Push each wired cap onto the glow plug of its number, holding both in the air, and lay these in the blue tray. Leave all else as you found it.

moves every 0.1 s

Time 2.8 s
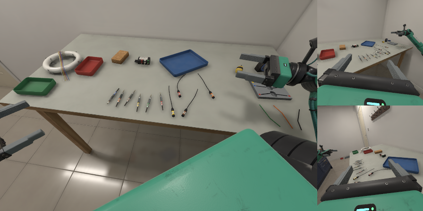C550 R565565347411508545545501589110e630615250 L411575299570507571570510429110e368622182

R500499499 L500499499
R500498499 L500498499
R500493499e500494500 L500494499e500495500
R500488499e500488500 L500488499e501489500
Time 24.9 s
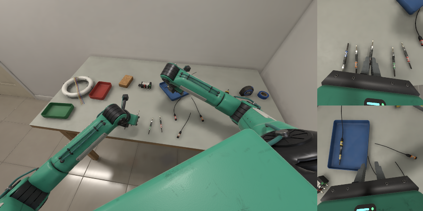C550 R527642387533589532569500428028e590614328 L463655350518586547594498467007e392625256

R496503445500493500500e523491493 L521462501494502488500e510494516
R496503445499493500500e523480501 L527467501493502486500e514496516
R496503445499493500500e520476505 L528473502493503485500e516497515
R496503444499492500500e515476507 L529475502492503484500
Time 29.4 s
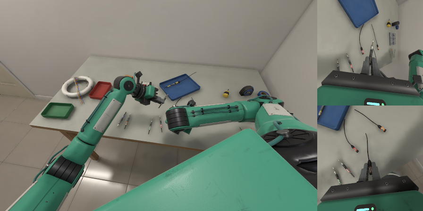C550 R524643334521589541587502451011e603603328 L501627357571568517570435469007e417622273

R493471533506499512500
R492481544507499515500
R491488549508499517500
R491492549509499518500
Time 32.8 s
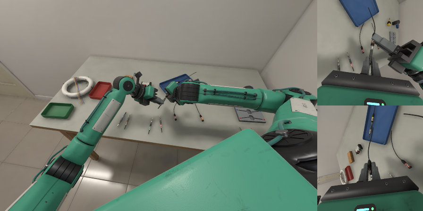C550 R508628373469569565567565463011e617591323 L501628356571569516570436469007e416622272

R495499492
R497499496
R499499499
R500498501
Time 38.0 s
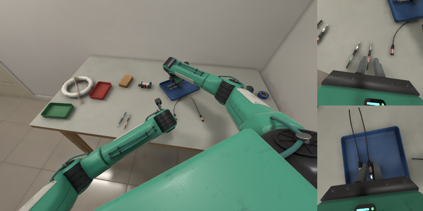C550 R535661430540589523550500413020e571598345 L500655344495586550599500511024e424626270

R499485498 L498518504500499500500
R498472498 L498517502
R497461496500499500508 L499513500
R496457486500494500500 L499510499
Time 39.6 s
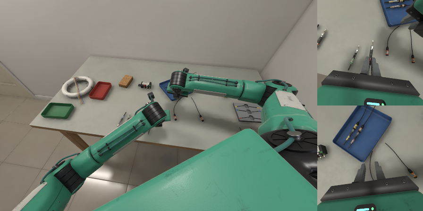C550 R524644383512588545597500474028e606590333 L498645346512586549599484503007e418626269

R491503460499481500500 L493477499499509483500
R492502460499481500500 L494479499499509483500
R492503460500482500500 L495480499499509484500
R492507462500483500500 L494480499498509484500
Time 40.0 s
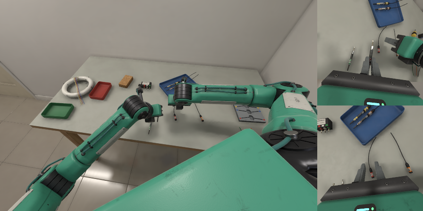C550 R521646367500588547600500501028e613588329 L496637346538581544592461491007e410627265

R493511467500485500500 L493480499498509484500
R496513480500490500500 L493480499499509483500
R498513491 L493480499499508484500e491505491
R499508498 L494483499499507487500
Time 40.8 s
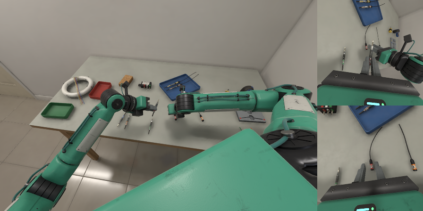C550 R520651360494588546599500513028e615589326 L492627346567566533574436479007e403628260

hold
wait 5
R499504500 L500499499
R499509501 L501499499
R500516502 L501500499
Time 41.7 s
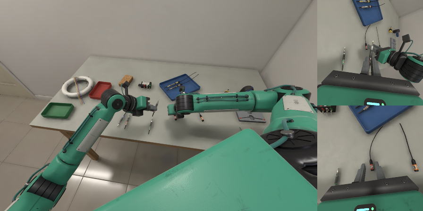C550 R520653360494588546599500513028e614590326 L492627346567566533574436479007e403628260

R500520503 L501500499
R500518502 L501500499
R500514500 L502499499
R500510499 L503500500
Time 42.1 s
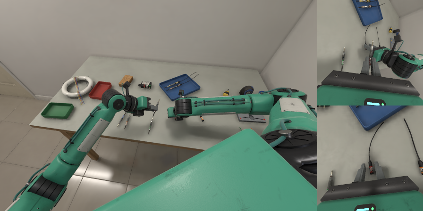C550 R520661362494588546599500513028e614593326 L493627346567566533574436479007e404628260

R500507499 L503500500
L503500500
R499500499500500500472 L504501500
L505501501
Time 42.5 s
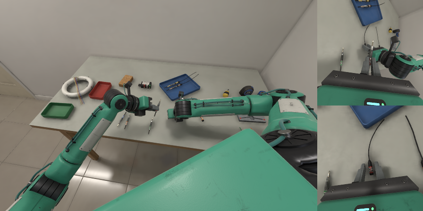C550 R520663362494588546599500513025e613594326 L495627347567566533574436479007e405628261

L505501501
R500494499 L505501501
R500487499 L506501501
R500475499 L507501501
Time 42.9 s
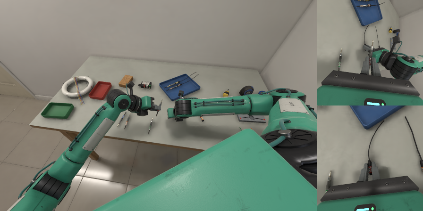C550 R520661362494588546599500513011e613593326 L497629348567566533574436479007e407628262

R500465499 L508501501
R499459499 L507502501
R498458501500501502500 L507502502
R497462506501504507500 L506501502
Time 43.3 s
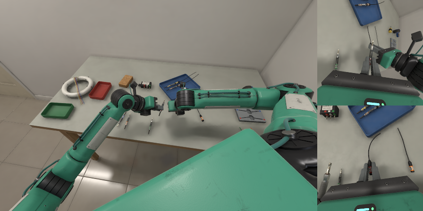C550 R519646362493588546599501512011e615587327 L500630349567566533574436479007e409628263

R495469511501507512500e509483499 L506501501
R494478514501508514500e509487497 L505501501
R493485515501508515500 L505501502
R494491515502509516500 L504500503
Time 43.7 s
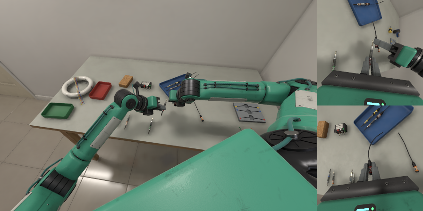C550 R517636368482586548598520502011e619582326 L503631350567566533574436479007e411628264

R494494515502509516500 L503500503
R494494515502509516500 L502499502
R494494515502509516500 L501499502
R494494515502509516500 L501499502
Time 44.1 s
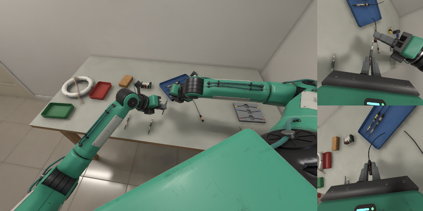C550 R515634374470579553590542490011e622581323 L504631352567566533574436479007e412628265

R494494515502509516500 L501499501
R493494512501508516500 L501499501
R493494508501508515500
R494495499501506510500
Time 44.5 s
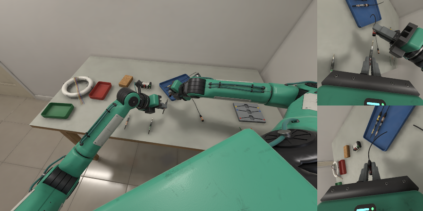C550 R512632380459570558577561480011e623582321 L504631353567566533574436479007e413627266

R494497491501503505500 L499499499
hold
R498499496
hold
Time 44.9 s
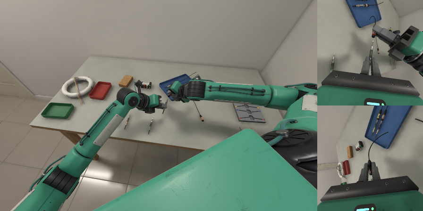C550 R511631378458568560573564478011e623583321 L504631353567566533574436479007e413627266

R500499498
hold
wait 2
R499498498
R498497496501500500500
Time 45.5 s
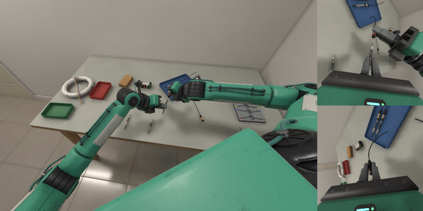C550 R511631378458568560573564478011e623583320 L504631353567566533574436479007e413627266

R497497495502500499500
R498497495
R498498494
R498498493
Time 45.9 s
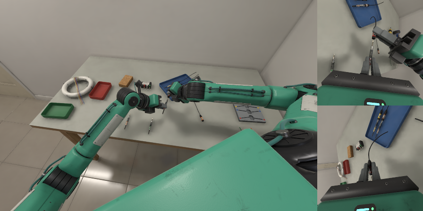C550 R510631376459567561574564479011e623583321 L504631353567566533574436479007e413627266

R497499492
R497499491
R497499490
R497499490
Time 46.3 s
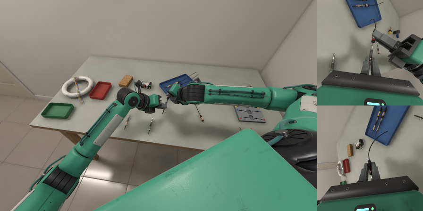C550 R509631373459567561574564479011e623584320 L504631353567566533574436479007e413627266

R497499490
R496499488
R496499488
R496499488
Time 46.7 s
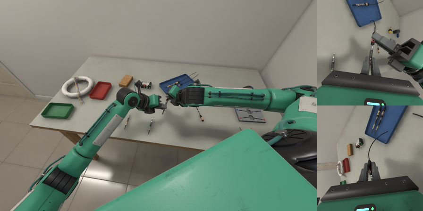C550 R509631371459567562574564479011e622585321 L504631352567567532574436479007e412627266

R496498488
R495498487
hold
hold
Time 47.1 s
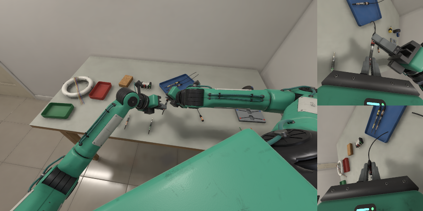C550 R508630369460567563574564479011e622586321 L504631351567567531574436479007e412627266

R498499495
R499499499
R500499501
R500498501
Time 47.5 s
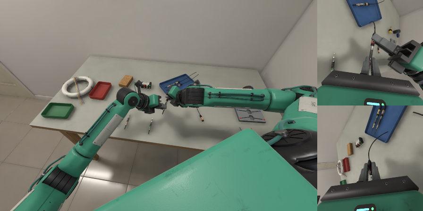C550 R508631370459567562574564480011e622585320 L504631352567567532574436479007e413627266

R500498500
hold
R500499499
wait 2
L500499499500500500517
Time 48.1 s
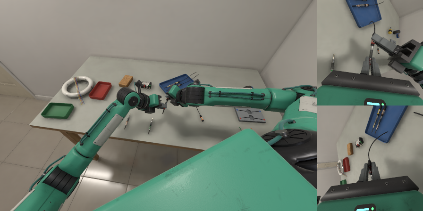C550 R508631370458567561574564480011e622585320 L504631353567566533574436479007e413627266

hold
hold
hold
L498498498
L496496497
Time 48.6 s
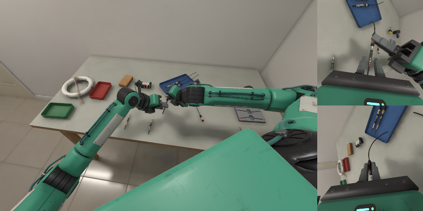C550 R508631370458567561574564479011e622585320 L504631353567567533574436479024e413627266

R501499501500501499500 L493493496
R504499507498503498500 L490489494e495500498
R509500516496507495500 L484487492501500501500e491499497
R514500526494510492500 L476488491501499504500e484496497
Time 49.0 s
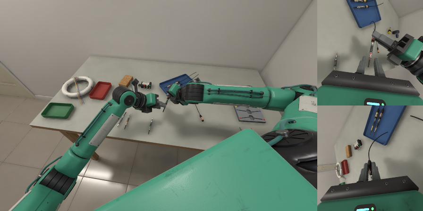C550 R510631374464570561575561474011e621585322 L500627351567567533574436479024e410627265

R517500532492513490500 L470495492502499507500e479494497
R518500534492514490500 L469504495502499510500e480494496
R519500534492514490500 L469511497502498512500
R519499534492514490500 L471513497503498512500
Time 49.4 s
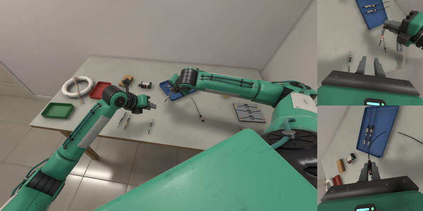C550 R518632389486581557576546454011e615587328 L488628349557574536582447479024e402625263

R518499533491514489500 L472513497503498512500
R518499534491514489500 L471513498503498512500
R519499534492514489500 L471513499503498512500
R519499533493514490500 L471514498503498512500
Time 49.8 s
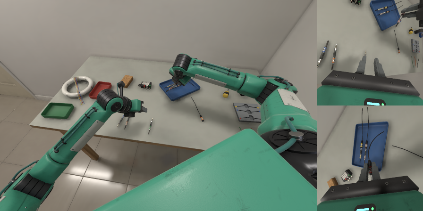C550 R526632403509588547570528434011e604588335 L476634348542581541591463480024e394622260

R519498533492514490500 L471514497503498513500
R518498533492514489500 L471513498503498512500
R518503532492514489500 L470513498503498512500e489497494
R517513529493513490500 L470513498502498512500e489498494
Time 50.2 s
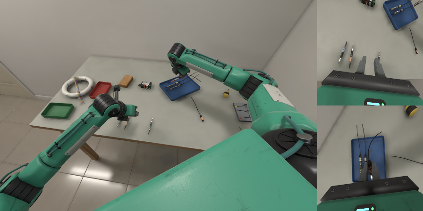C550 R534633417531590532558509419011e591588343 L464640348526585546596480481024e388621257

R514524522495510492500 L471514498502498512500e489497494
R509534511497506495500 L472514498503498512500e489496494
R505540502 L477515498503499510500e492499493
R503543497 L485516498502499507500
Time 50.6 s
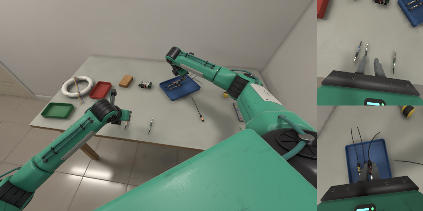C550 R538646424541589523549499413011e582592345 L453646347511586549598497483024e384620254

R501538497 L492515499
R501530497 L497511499
R500520498 L499506499
R500514498 L500502498
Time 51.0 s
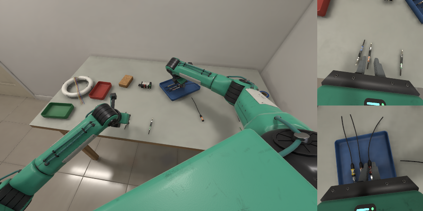C550 R539659423541588523550500413011e581597343 L451651347508586550599500484024e384621252

R499507498
R500503498
hold
hold
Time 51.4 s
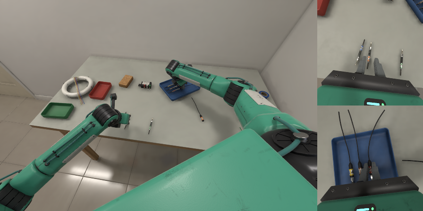C550 R539662423540588523550500413011e580598343 L451652347508586550599500484024e384621252

hold
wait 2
R499498499e493509498
Re490520493
Re487526489
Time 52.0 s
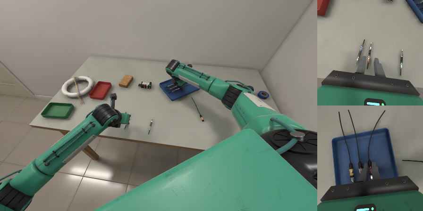C550 R538661423540589523550500413011e579601341 L451652347508586550599500484024e384621252

R500498499e485527488
Re482526488
Re481526488
Re479525488
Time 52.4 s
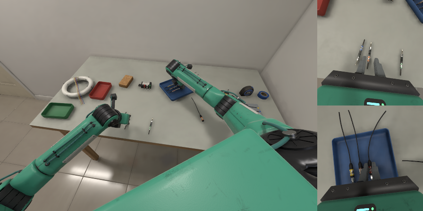C550 R539661423540589523550500413011e574612336 L451652347508586550599500484024e384621252

R500499499e477524488
Re475521488
Re472519488
Re471518488
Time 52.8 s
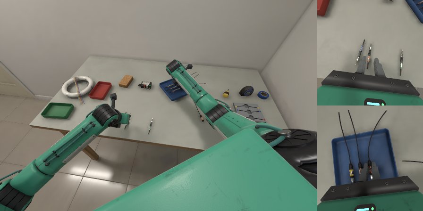C550 R539662423540589523550500413011e565622330 L451652347508586550599500484024e384621252

Re469516489
Re468514489
Re468511490
R500499499e477506494
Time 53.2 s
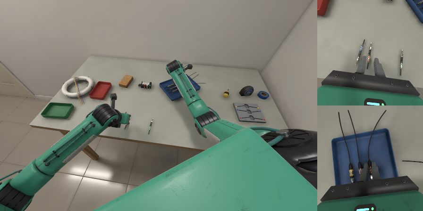C550 R539661423540589523550500413011e553628325 L451652347508586550599500484024e384621252

Re489502498
hold
hold
hold
R499498499500500500510 L499504500
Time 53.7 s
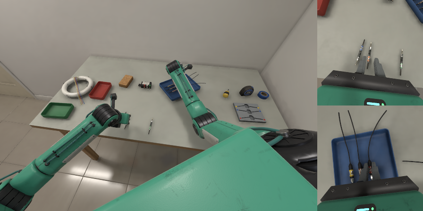C550 R539661423541588523550500413011e550629324 L451651347508586550599500484024e384621252

R499497499500500500509 L499509502
R499492499 L500516503500499500500
R499484498 L501520504500498500500
R499470497 L500519503
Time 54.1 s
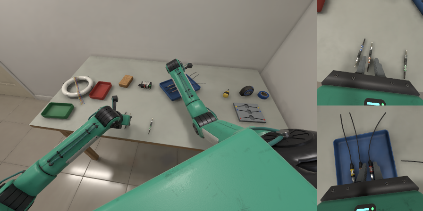C550 R538659423541588523550500413020e550628325 L451658349508587549599500485024e386622252

R499459495500499500508 L500514501
R502458486501493500500 L499510499
R506466475500487500500 L499508499
R510480467500483500500 L499504499
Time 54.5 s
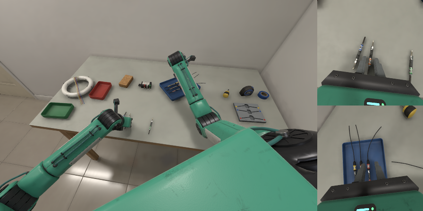C550 R539643418538588527558500418028e555629324 L451663350508587549599500485024e387624251

R511492466500481500500e529518473 L500501499500500500476
R512501464500480500500e531519469
R511503464500480500500e532516468 L501499499500500500500
R512503464499480499500e534513468 L500495499
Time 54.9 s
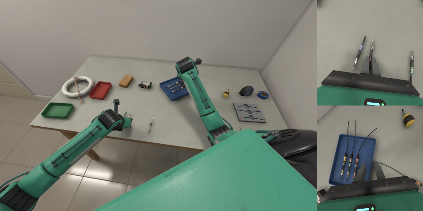C550 R544642404529588537578501437028e569637312 L450664350507587550599500486007e386624251

R511503464499480499500e534510468 L501488499
R511503464500481500500e534508467 L502475499500500499500
R510503464500481500500e534506466 L506466500499501497500
R511502463500480500500e535503465 L515462503498503492500
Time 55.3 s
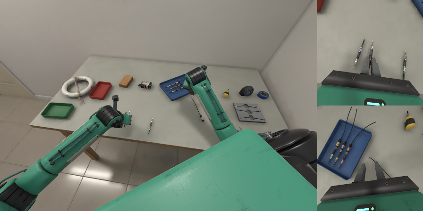C550 R549644390518588544592500461028e583641297 L452655350509587549599498485007e386621254

R511502463499480500500e534500464 L525465505497504488500
R511502464499481500500 L531471507496504485500e514499514
R510503464500481500500 L533476507496504484500e517501513
R510503464500481500500e539488463 L533480507496505483500e518502512
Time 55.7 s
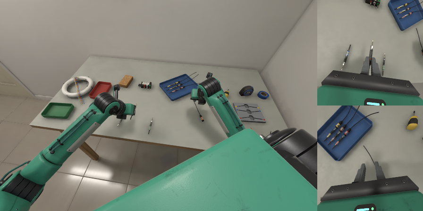C550 R553645375505588547599500489028e598640282 L464643353529586543596478480007e390620260

R510503463500480500500e549477465 L534478507496505483500e518501513
R510506465500481500500e545475465 L534479507496505483500e519501513
R508510469500484500500e539473467 L533479507496505483500e521501513
R505513480500490500500e530476480 L532479507496505483500e522501512
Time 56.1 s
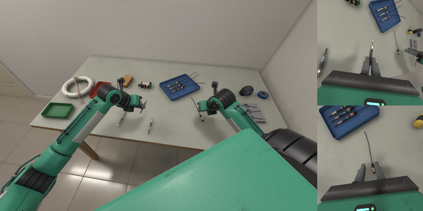C550 R557648361493588547599500515028e616630266 L478635357552578535586454476007e398621265

R502513491499495500500e517486492 L532478507495505483500e523501512
R500509497e504496498 L532479507495505484500
R499503499 L530479507496504485500
L523483504498503488500
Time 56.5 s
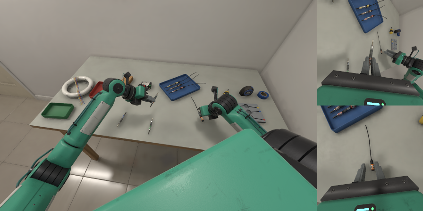C550 R558652359491589545598500520028e620627264 L490627360569568526573436474007e407621270

L515488501499502492500
L507494500499501496500
hold
R500499499 L499499499
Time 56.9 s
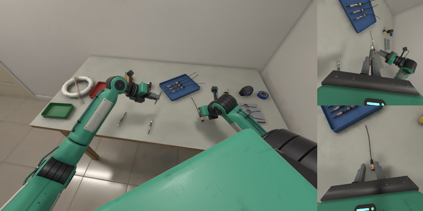C550 R558652359491589545598500520028e620627264 L496624361576561523565429474007e410621271

hold
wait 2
R500503500 L501500499
R501508501 L503502500
R501515501 L507505501
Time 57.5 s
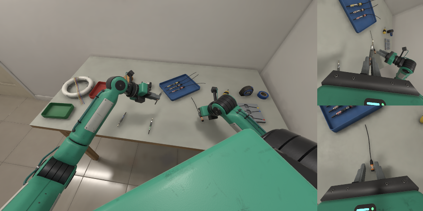C550 R558654359491589545598500520028e620627264 L496624361576561523565429474007e411621272

R502519502 L510507503
R502517502 L511506505
R501512501 L510504507
R500509499 L506502506
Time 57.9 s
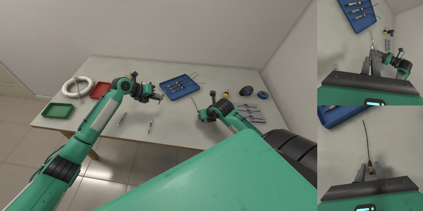C550 R559661360491589545598500520028e619627262 L500627364576561523565429474007e415621273

R499507499e502499500 L503500504
Re503498502 L501499502
R500500499
hold
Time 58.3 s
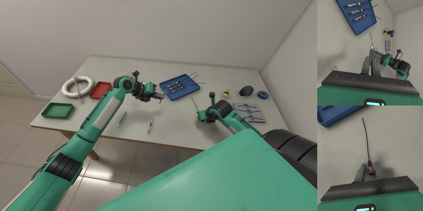C550 R559663360491589545598500520028e620627262 L501627365576561523565429474007e416620274

hold
R499499499501500500472
hold
R500499499
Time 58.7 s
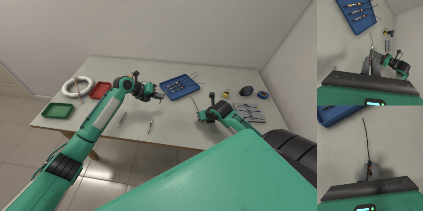C550 R559664360491588546598500520011e620627262 L501627365576561523565429474007e416620274

hold
R500495499
R500489499
R499478499
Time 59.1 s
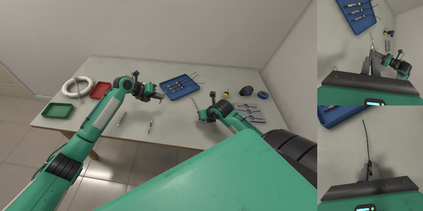C550 R559661360491588546598500520011e621626262 L501627365576561523565429474007e416620274

R499466498
R498457499500501500500e505493518
R497454500500501501500e502495521
R489457506500503504500e496501527
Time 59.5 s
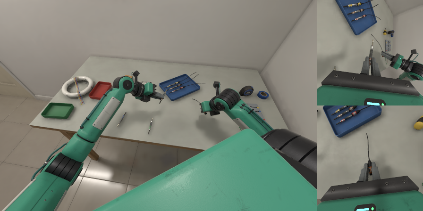C550 R558644361491588546598501518011e623623268 L501627365576561523565429474007e416620274

R478465515501507508500e485508534
R469475522501511511500e473516537
R464484525501513513500e466521533
R461489526501513515500e461523529
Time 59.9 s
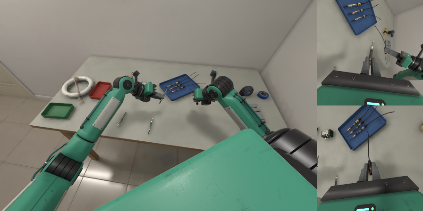C550 R545635370484586549598517503011e613629282 L501627365576561523565429474007e416620274

R461491527502513515500e459522526
R462491527502513515500e457521523
R462491527502513514500e455519522
R462490527502513514500e455516520
